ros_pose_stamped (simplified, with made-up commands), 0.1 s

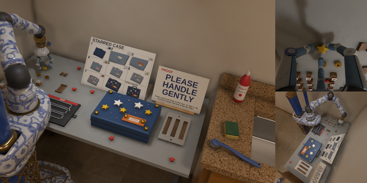R 565 179 33, 0 0 -100, -55 -84 0, 46, tips 0 -31 146, 27 16 147, -27 15 146. Base. Camera -899 -744 1215, 76 15 -63, 26 -96 9
pose: {position: {x: 0.5647, y: 0.1788, z: 0.0333}, orientation: {x: 0.958, y: -0.286, z: -0.002, w: 0.000}}
gripper: {position: 0.0462}
thumb: {thumb_x: 0.0000, thumb_y: -0.0309, thumb_z: 0.1463}
index: {index_x: 0.0270, index_y: 0.0159, index_z: 0.1469}
middle: {middle_x: -0.0271, middle_y: 0.0152, middle_z: 0.1464}
base: {forward: 0.0000, left: 0.0000, turn_left: 0.000}

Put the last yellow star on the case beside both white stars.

pose: {position: {x: 0.5675, y: 0.1778, z: 0.0227}, orientation: {x: 0.958, y: -0.286, z: -0.002, w: 0.000}}
gripper: {position: 0.0366}
thumb: {thumb_x: 0.0000, thumb_y: -0.0270, thumb_z: 0.1463}
index: {index_x: 0.0221, index_y: 0.0130, index_z: 0.1469}
middle: {middle_x: -0.0231, middle_y: 0.0132, middle_z: 0.1463}
base: {forward: 0.0001, left: 0.0002, turn_left: 0.000}
